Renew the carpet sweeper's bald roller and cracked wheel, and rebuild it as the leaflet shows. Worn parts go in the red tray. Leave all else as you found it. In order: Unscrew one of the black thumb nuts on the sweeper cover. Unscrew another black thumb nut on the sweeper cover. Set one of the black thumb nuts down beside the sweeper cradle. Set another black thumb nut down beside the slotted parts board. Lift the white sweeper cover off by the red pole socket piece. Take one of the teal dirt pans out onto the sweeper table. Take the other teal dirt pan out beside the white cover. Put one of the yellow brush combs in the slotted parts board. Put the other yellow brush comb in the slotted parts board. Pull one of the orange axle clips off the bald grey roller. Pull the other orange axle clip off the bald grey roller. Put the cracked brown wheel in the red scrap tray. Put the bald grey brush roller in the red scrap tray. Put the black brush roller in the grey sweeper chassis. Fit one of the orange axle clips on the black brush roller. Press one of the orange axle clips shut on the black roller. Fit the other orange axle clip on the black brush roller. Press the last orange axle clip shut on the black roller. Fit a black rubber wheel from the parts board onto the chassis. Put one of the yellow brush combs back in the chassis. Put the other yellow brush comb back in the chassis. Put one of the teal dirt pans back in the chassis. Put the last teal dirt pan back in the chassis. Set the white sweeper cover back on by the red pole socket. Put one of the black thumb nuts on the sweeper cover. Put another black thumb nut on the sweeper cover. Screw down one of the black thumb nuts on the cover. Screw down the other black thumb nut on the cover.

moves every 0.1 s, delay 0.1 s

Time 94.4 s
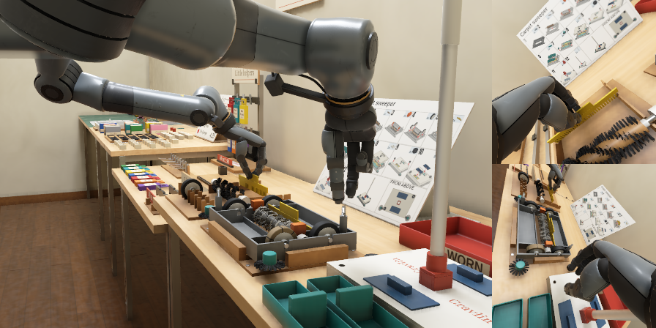C509 R535540430500600500534500594026t516526623i525568625m506568624r487540566e473484337 L505561573508600504405508469000t517462623i524447624m506447624r486457556e391500549

L499506500
L499506500
L500506500
L500505500
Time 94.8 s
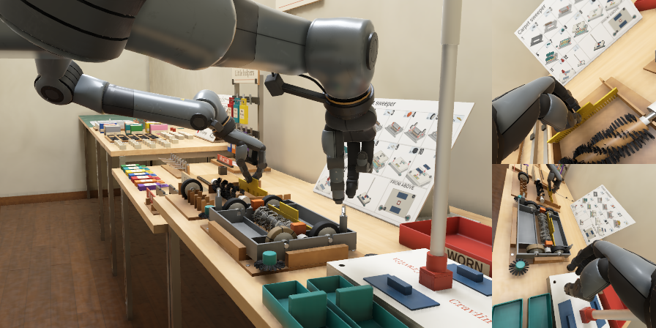C509 R535540430500600500534500594026t516526623i525568625m506568624r487540566e473484337 L505564573508600504405508469000t517462623i524447624m506447624r486457556e391501548

L500504500
hold
hold
hold
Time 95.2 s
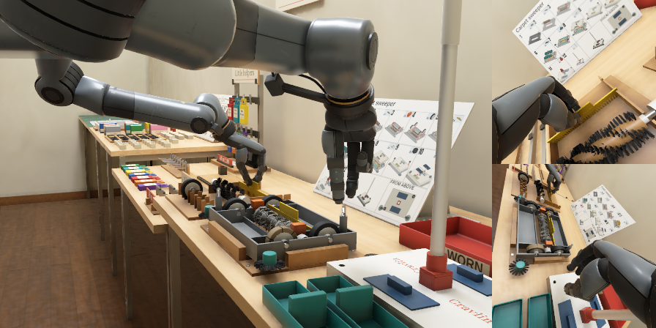C509 R535540430500600500534500594026t516526623i525568625m506568624r487540566e473484337 L505565573508600504405508469000t517462623i524447624m506447624r486457556e391501548

Lt500496499i500502499m500502499
Lt499500500i500501500m500501500
Lt500501500i500499500m500499500
Lt500502500i500498500m500498500
Lt500502500i500497500m500497500
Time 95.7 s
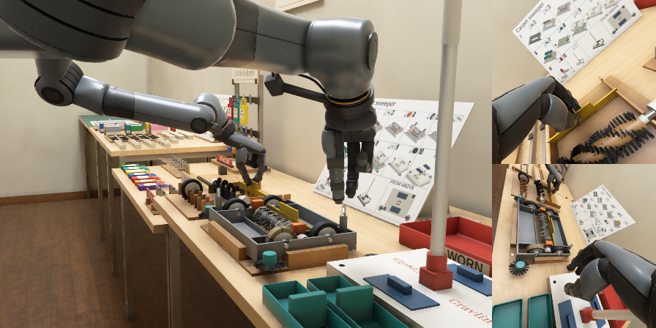C509 R535540430500600500534500594026t516526623i525568625m506568624r487540566e473484337 L505565573508600504405508469002t517464623i524445625m506446624r486457556e391501547

L500499500t500503500i500497500m500497500
L500495500t500505500i501493500m500492500r500502504
L500489500r500501505
L500480500r500501505
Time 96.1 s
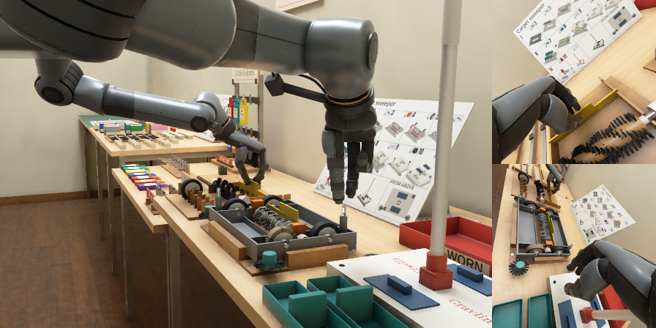C509 R535540430500600500534500594026t516526623i525568625m506568624r487540566e473484337 L505563573508600504405509469011t516468623i525440625m506441624r487458558e391501548

L500472497t500501500r500501506
L502469486r500501505
L505471471r500501504e499497502
L508480459r500501502
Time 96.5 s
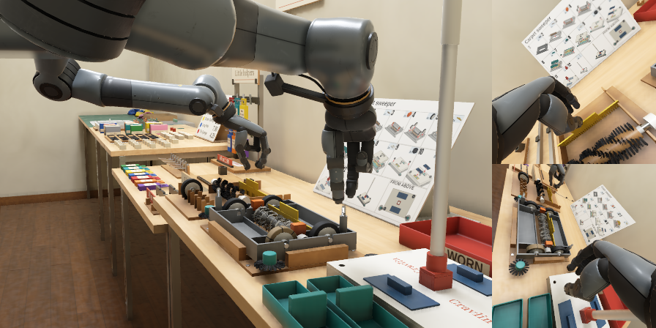C509 R535540430500600500534500594026t516526623i525568625m506568624r487540566e473484337 L506552568508600504405509469015t516469623i525437625m506438624r487459565e389498550

L509490452
L510495448499501501500r500500501
L510496448
L510497449
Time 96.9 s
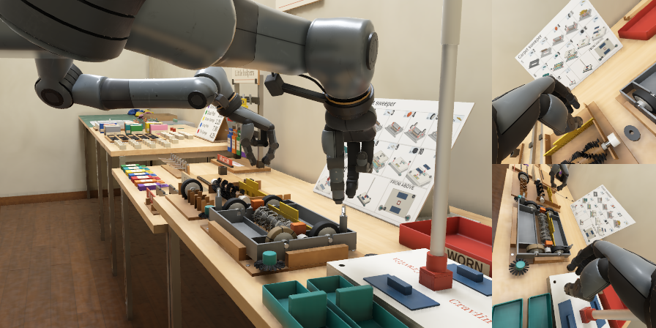C509 R535540430500600500534500594026t516526623i525568625m506568624r487540566e473484337 L510547544507600503405507470016t516470623i525437625m506437624r487460566e394504544

L510496448
L510496448500501500500
L510496449
L509497448499501500500
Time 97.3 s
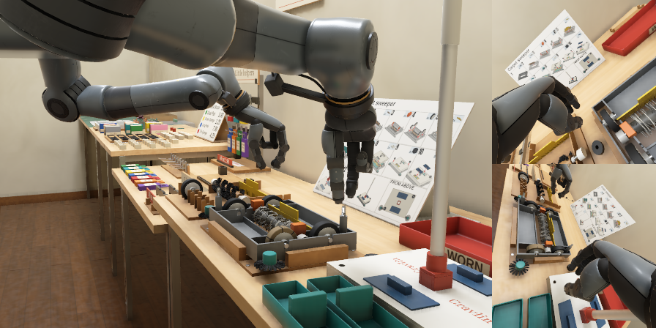C509 R535540430500600500534500594026t516526623i525568625m506568624r487540566e473484337 L515546525507600503405508471016t516470623i525437625m506437624r487460567e399510538

L510497448
L510497448e524510480
L509497450
L508505455499501501500
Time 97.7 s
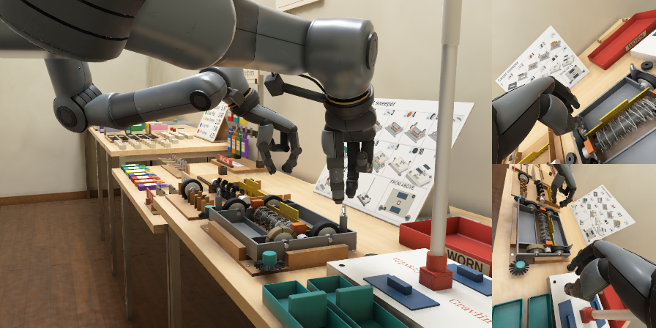C509 R535540430500600500534500594026t516526623i525568625m506568624r487540566e473484337 L519544502507600503405508471016t516470623i525437625m506437624r487460567e409515529

L507513462
L505519477
L502521490
L500515498
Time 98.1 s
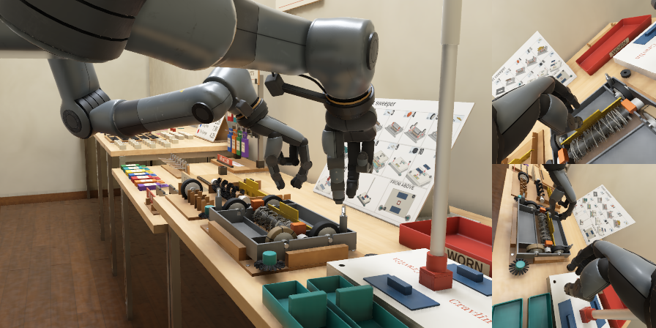C509 R535540430500600500534500594026t516526623i525568625m506568624r487540566e473484337 L522550488506600502404506472016t516470623i525437625m506437624r487460567e415518521

L499506500
L499502500
hold
hold
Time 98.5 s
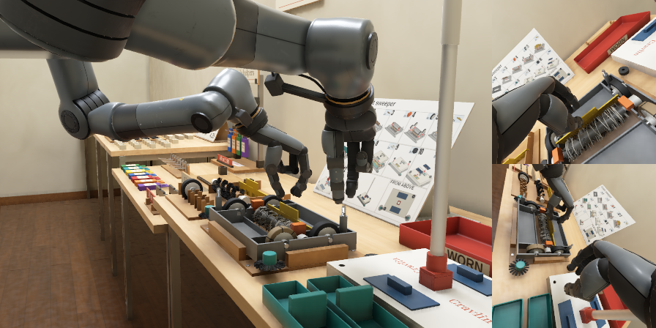C509 R535540430500600500534500594026t516526623i525568625m506568624r487540566e473484337 L522553488506600502404506472016t516470623i525437625m506437624r487460567e414518520

hold
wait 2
L500507501
L499513501
L499515501
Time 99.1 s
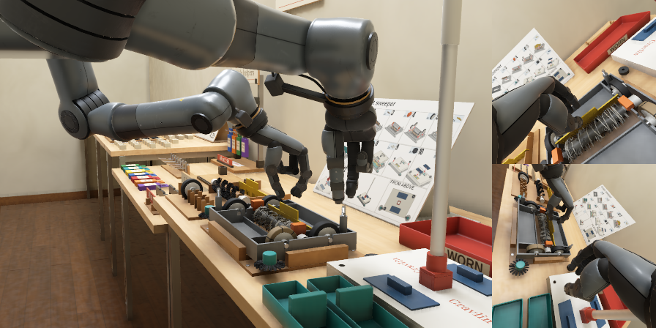C509 R535540430500600500534500594026t516526623i525568625m506568624r487540566e473484337 L522555488506600502404506472016t516470623i525437625m506437624r487460567e414518520

L500513501t500498500i500503500m500503500
L501510501t500496500i500505500m500505500
L501507500e501499502
Lt500496500i500505500m500505500
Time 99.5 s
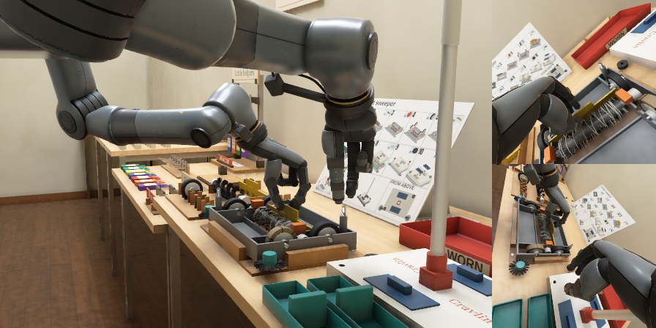C509 R535540430500600500534500594026t516526623i525568625m506568624r487540566e473484337 L522561488506600501404506472010t516467623i525441625m506441625r487460567e414518520

L500502500t500497500i500505500m500505500
Lt500497500i500505500m500505500
Lt500497500i500505500m500505500
Li500501500
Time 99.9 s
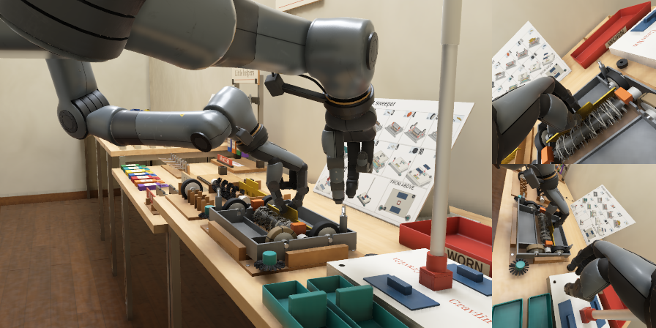C509 R535540430500600500534500594026t516526623i525568625m506568624r487540566e473484337 L522561488506600502404506472001t516464623i524446625m506446625r487460567e414518520

Lt501497499i500502499m500501499
L500499500t501493498i500504498m500502498r500500497
L500492500
L500484500t501492497i500505498m500504498r500500497
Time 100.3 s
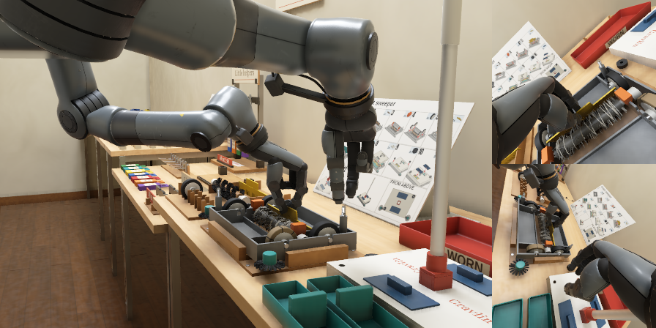C509 R535540430500600500534500594026t516526623i525568625m506568624r487540566e473484337 L522561488506600502404506472000t517463623i524446625m506448624r487460565e414518520

L499480501t501493498r500500497
L499477503r500500497
L499474512r500500497
L499475524
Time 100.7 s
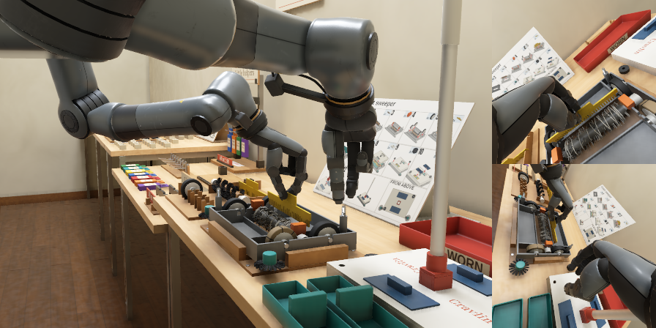C509 R535540430500600500534500594026t516526623i525568625m506568624r487540566e473484337 L522551489506600501404507472000t517463623i524447624m506448624r487460561e414517522

L498484537m500503499r500500497e493493521
L497495546500500501500e489491525
L497499551
L497500551r500499498
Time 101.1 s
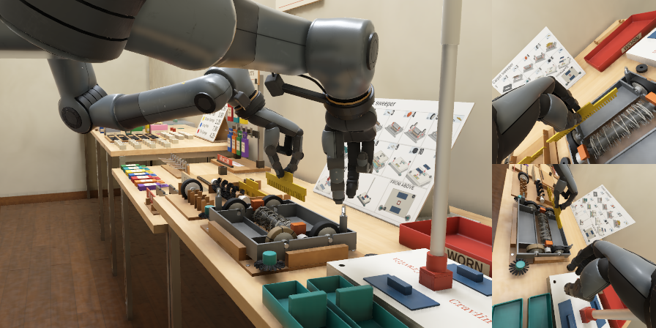C509 R535540430500600500534500594026t516526623i525568625m506568624r487540566e473484337 L520546506505600501404506472000t517463623i524447624m506448625r487460558e410514531

L497500550500500501500
L497500550
L497500550r500498499
L497500551e490485521
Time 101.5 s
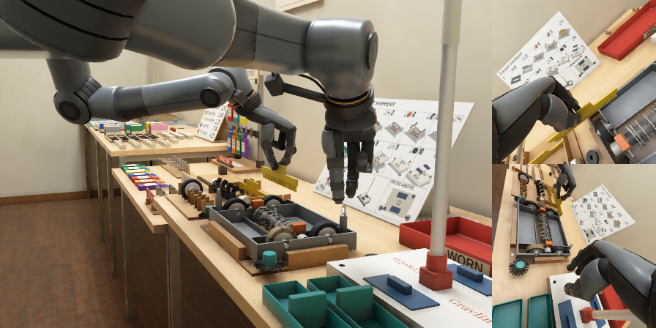C509 R535540430500600500534500594026t516526623i525568625m506568624r487540566e473484337 L519546529504600501404505472000t517463623i524447624m506448625r487459557e404509540

L497500551500499501500
L497500551
L497500550499500501500
L497500550
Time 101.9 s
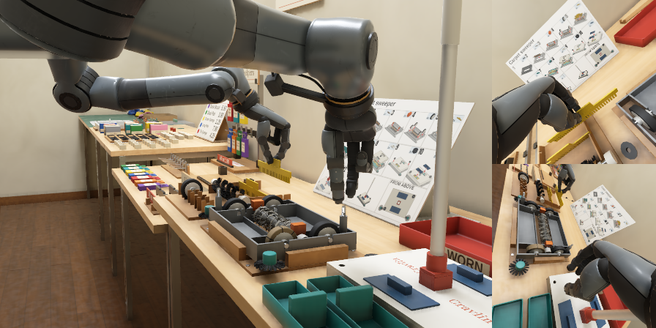C509 R535540430500600500534500594026t516526623i525568625m506568624r487540566e473484337 L517546548504600501404504471000t517463623i524447624m506448625r486457556e402504546

L497500550
L497503547
L498510537
L498518525500500501500
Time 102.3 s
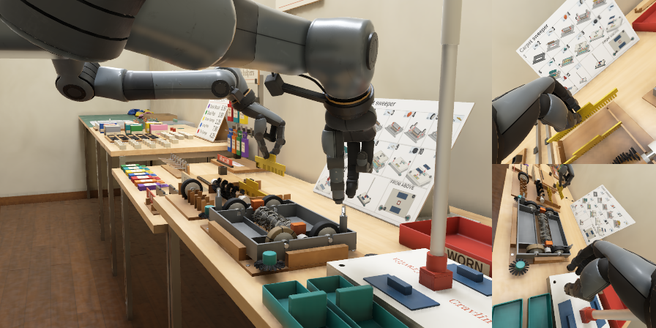C509 R535540430500600500534500594026t516526623i525568625m506568624r487540566e473484337 L516547572503600500404503471000t517463623i524447624m506448625r486457556e402497553

L499522512
L500520503
L500513500
L500506500
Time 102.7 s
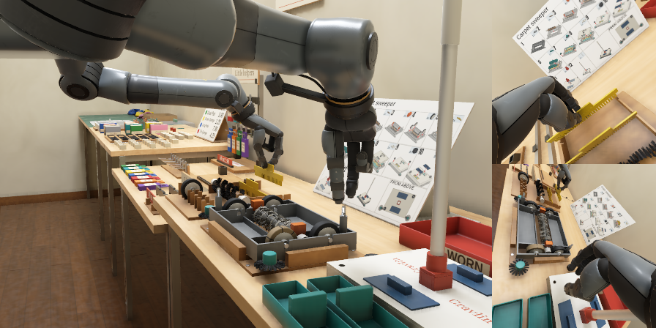C509 R535540430500600500534500594026t516526623i525568625m506568624r487540566e473484337 L515556577502600499404502471000t517463623i524447624m506448625r486457556e403499552

hold
hold
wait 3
L499501500500499500500
L500503500501498499500
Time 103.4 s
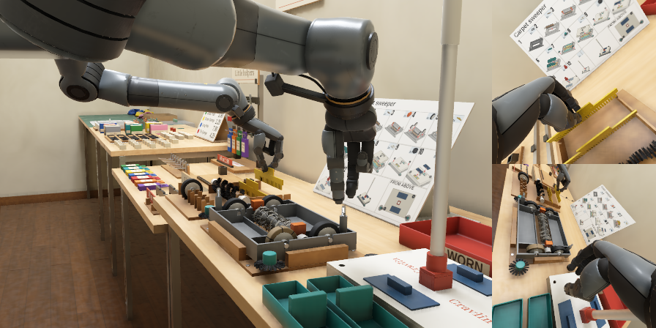C509 R535540430500600500534500594026t516526623i525568625m506568624r487540566e473484337 L515557577502600500404502471000t517463623i524447624m506448625r486457556e403499551

L500504501502498499500
hold
L500502500
L500504500
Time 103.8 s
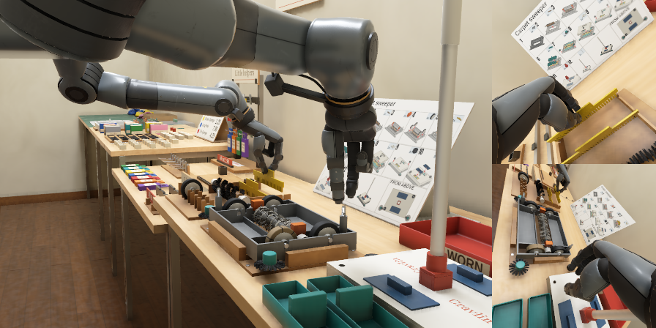C509 R535540430500600500534500594026t516526623i525568625m506568624r487540566e473484337 L515558577503600502405503469000t517463623i524447624m506448625r486457556e403500550

L500505500
L500505500
L500505500
L500505500
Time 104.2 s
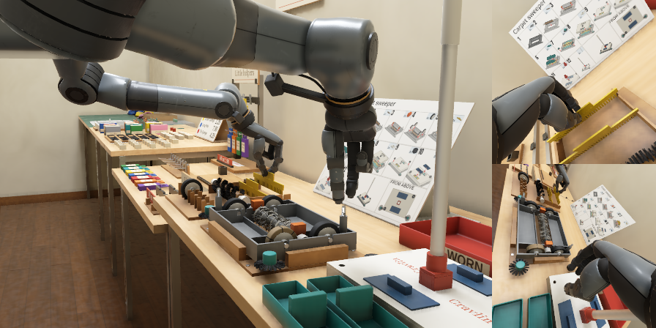C509 R535540430500600500534500594026t516526623i525568625m506568624r487540566e473484337 L515560577503600502405503469000t517463623i524447624m506448625r486457556e404501550

L500506500
L500506500
L500505500t500492498i500503499
L500505500
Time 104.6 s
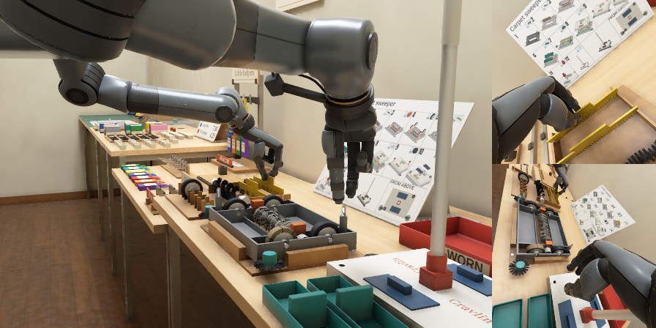C509 R535540430500600500534500594026t516526623i525568625m506568624r487540566e473484337 L515563577503600501405503469000t517463623i524447624m506448625r486457556e404501549

L500506500
L500505500
L500503499
hold
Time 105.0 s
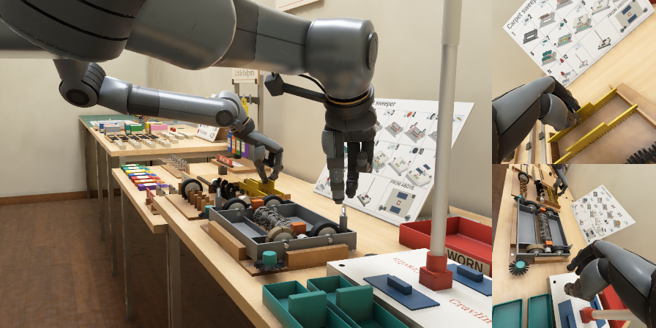C509 R535540430500600500534500594026t516526623i525568625m506568624r487540566e473484337 L515565577503600502405503469000t516462623i524446625m506448625r486457556e405502548

hold
hold
hold
L500500500500499500500t500496499i500502499m500502499
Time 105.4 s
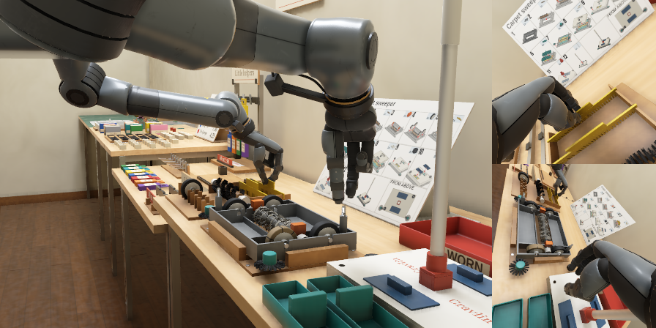C509 R535540430500600500534500594026t516526623i525568625m506568624r487540566e473484337 L515565577503600502405503469000t516462623i524446625m506448625r486457556e405502548

Lt500501500i500501500m500501500
Li500499500m500499500
Lt500502500i500498500m500498500
Lt500502500i500497500m500497500
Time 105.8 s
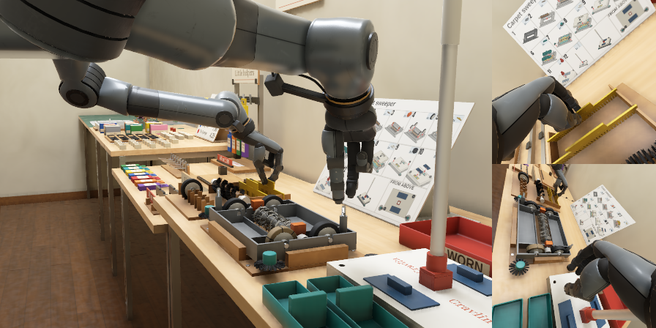C509 R535540430500600500534500594026t516526623i525568625m506568624r487540566e473484337 L515565577503600502405503468002t516464624i524445625m506446625r486457556e405502548

Lt500503500i500497500m500497500
L500495500t500506500i501492500m500491500r500502504
L500488500t501504500r500503506
L500479500r500502507
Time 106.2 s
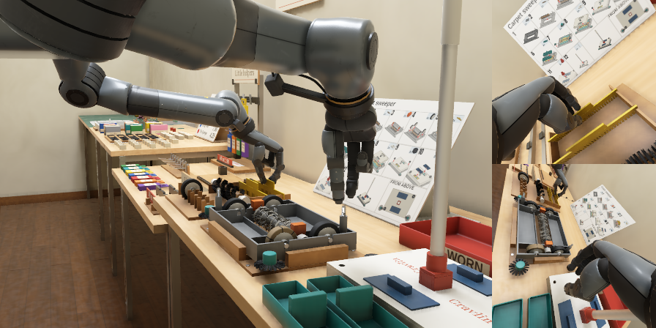C509 R535540430500600500534500594026t516526623i525568625m506568624r487540566e473484337 L515563577503600502405503468014t516469624i525438625m506439625r487459559e404502549

L499473500m500498500r500501506
L500470501r500500505
L500473500
L500483500
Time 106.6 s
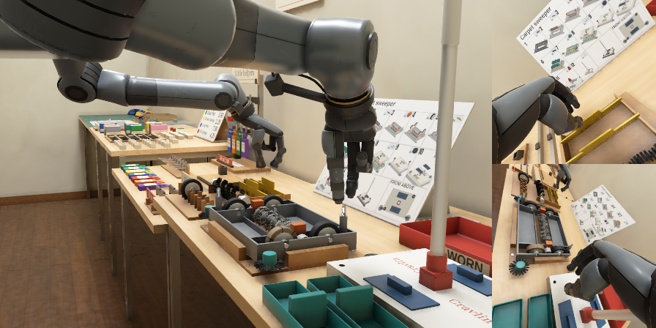C509 R535540430500600500534500594026t516526623i525568625m506568624r487540566e473484337 L515551577503600502405503468016t517470624i525436625m506437625r487460566e402499552

L500494500
hold
hold
Lt500501500i500498500m500501499
Lt500510502i501488503m500507494
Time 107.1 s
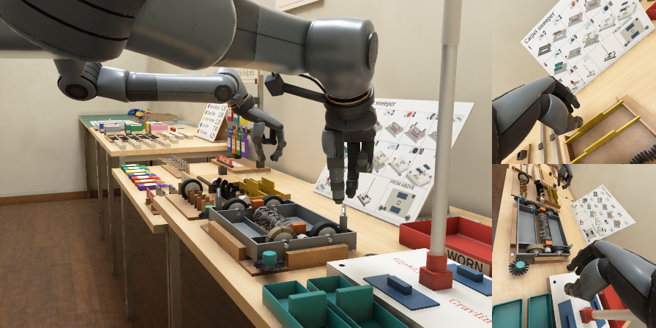C509 R535540430500600500534500594026t516526623i525568625m506568624r487540566e473484337 L515549577503600502405503468017t517470624i525436625m506437625r487460566e402498552

Lt500525502i503473502m500518477
Lt500536499i503465499m500519461
Lt500534496i503471496m500509463
Lm500502477
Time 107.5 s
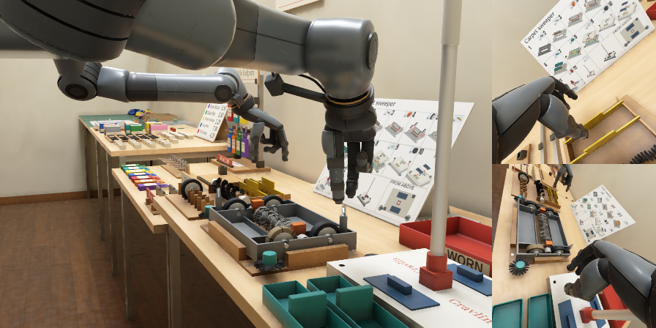C509 R535540430500600500534500594026t516526623i525568625m506568624r487540566e473484337 L515549577503600502405503468050t517498625i528405626m506457593r487460566e402498552

Lm500501491
Lm500501494
Lt500501500m500500496
hold
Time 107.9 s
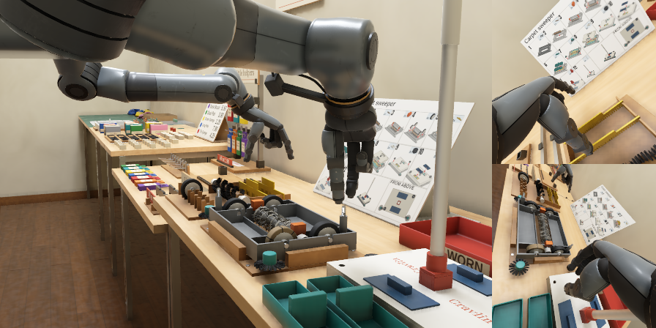C509 R535540430500600500534500594026t516526623i525568625m506568624r487540566e473484337 L515549577503600502405503468071t517513622i529395624m506457576r487460566e402498552

hold
R495502512503494500500t501503500i500497500m500497500 L498499487500499500500t500490502i499508502
R491503526506488500500t501505500i500495500m500495500 L496498473500497501500t500488502i498514502
R488503536509484500500 L494498462499496501500i498515501e492509490
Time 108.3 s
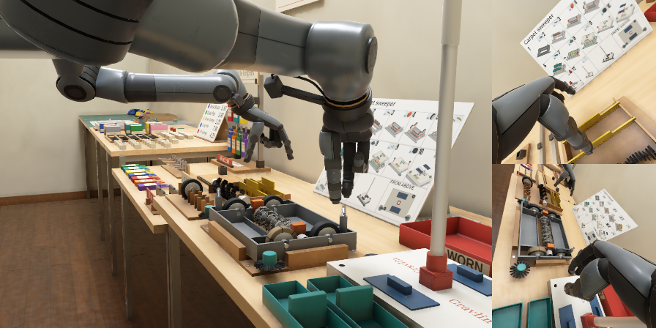C509 R533541436500600504526496597022t517528623i525566625m506566624r487540566e475486339 L515549571502600502406503466060t517506624i528402625m506456575r487460566e401500550

R485504542511482500500t500504500i500495500m500495500 L494497455499495500500t500490500i499511500e492511488
R484505545512480499500t500504500i500495500m500495500 L493497452500495501500t500489500i499510500
R484505546512479499500t500504500i500495500m500495500 L493498452500495501500t500489500i499511500
R484505546512479500500t500504500i500495500m500495500 L493498452499496501500t500488500i499511500
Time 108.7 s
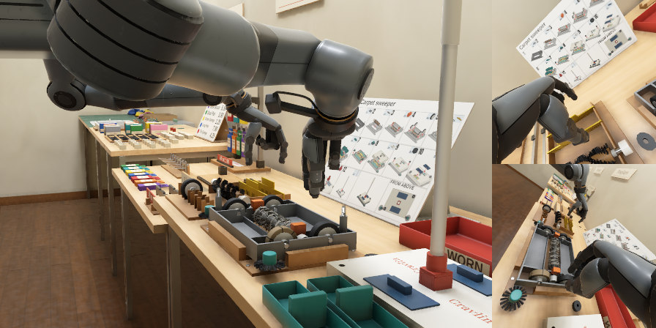C509 R526543455497598521497479598011t517533624i525560625m506560625r487540566e481493349 L512548551502600501409502459040t517493624i527417625m506456575r487460566e398505544

R484506545511480500500t500504500i500495500m500495500 L493497452499496501500t500489500i499511500
R484507545509484500500t500504500i499495500m500495500 L493497452500495501500t500491500i499505500
R484509544506489500500t500504500i499494500m500495500 L493497452500495501500t500492500i499505500
R483513542503495500500t500504500m500496500 L493498452499495501500t500502500i500504499
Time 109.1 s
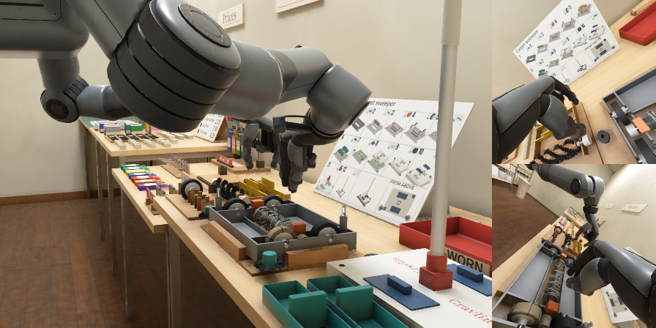C509 R518546475490594532474467591000t517537624i524554625m506554625r487540566e487500363 L509547530501600501412501453023t517482624i526427625m506456575r487460566e399512535

R484517539t500504500m500497500 L494499454499495501500t500498499i499509498m500500498r500500499
R487518531t500501499i500498499 L495506460499496500500t500497500i500501500m500500499r500500501
R492518521501500499500t500506498i500496498m500497498r500500499 L496513468500497500500t500495500i500503500r500500499
R494518513t501510496i500494497m500495497r500500497 L497519481t500499500i500496501m500500501r500500501
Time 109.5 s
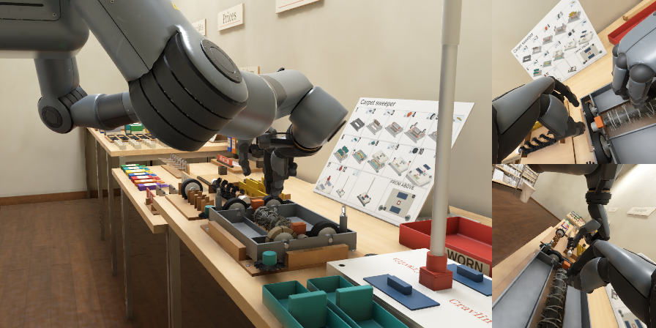C509 R513554489489594533472466590000t517540623i524551625m506551624r487540566e487505374 L507549512500600500415501448018t517479624i525432625m506456574r487460567e401516526

R496516508t501510497i500495498m500496498 L499519492t500499500
R498510505t501503499i500498499m500499500r500500497 L499513498
R499504503r500500497 L500505499499500500500i500499500
R500501500 L500501500e501498503
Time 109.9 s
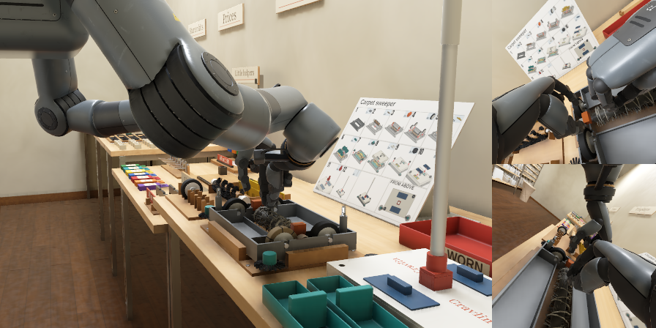C509 R511559492490594533472465590000t517541623i524552624m506550624r487541562e486506377 L507555510500600500415500447019t517478624i526429625m506456575r487460567e400517525

R500501499r500501498 L500500500
hold
hold
hold
R499502503r500500501 L499507499
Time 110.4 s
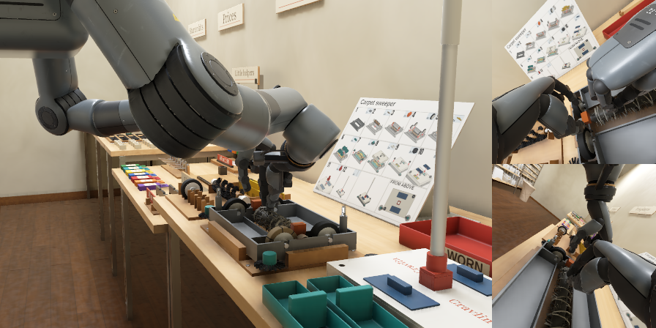C509 R511559491490594533472465590000t517540623i524552624m506550624r487541560e486506377 L507555510500600500415500447018t517478624i526429625m506456575r487460567e400516526

R499504505 L499514499
L499516499
L500514500t500497500i500503500
L500510500t500495500i500505500
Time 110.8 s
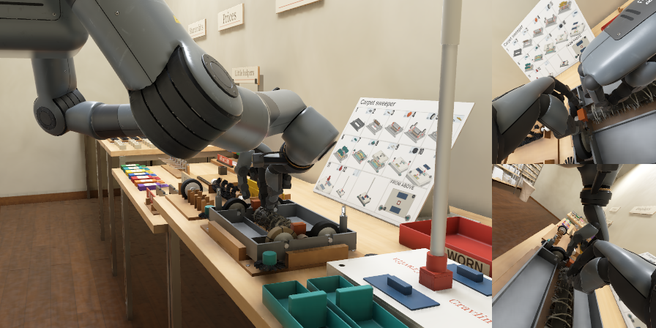C509 R511560493490594533472465590000t517540623i524552624m506550624r487541561e486507378 L506560509500600500415500447018t517478624i526429625m506456575r487460567e399517525

L500506500t500495500i500505500
L500504500t500495500i500505500
Rt500502500i500498500 L500502500t500496500i500505500
Lt500499500i500501500
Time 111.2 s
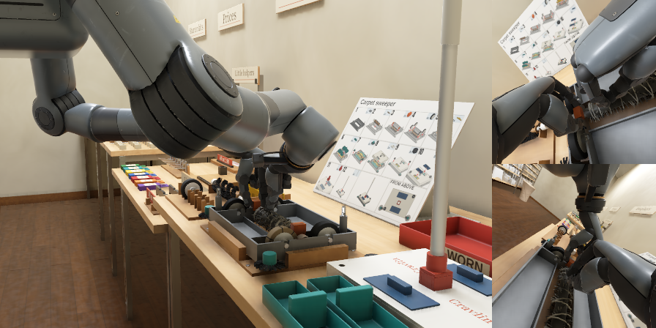C509 R511560493490594533472465590000t517541623i524552624m506550624r487541561e486507378 L507563509500600500415500447010t517472624i525435625m506456575r487460567e399517525

Rt500503499i500497499 Lt501490497i499511496m500500499r500500498
Rt500503499 Lt502478493i498522491m500500497r500500497
Lt503470487i497530485
R500501500 Lt504471488m500500497r500500497
R500506500 Lt504470488i497530486m500500497r500500497
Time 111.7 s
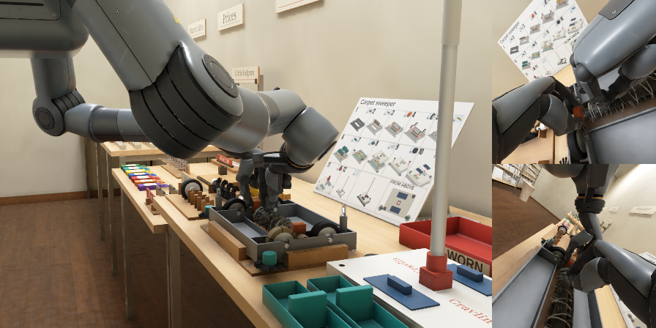C509 R511560493490594533472465590000t517541623i524552625m506550624r487541561e486507378 L507563509500600500415500447007t516470623i525437624m506456572r487460564e399517524

R500511500t500502499i500498499 Lm500500497r500500497
R500516500t501511496i499492497m500494497 L500500500t505471488m500500497r500500497
R500519500t502520490i499485494m500489493r500500499
R500518500t503524487i498481492m500486492r500500497 L501498501i498531485m500500497r500500497
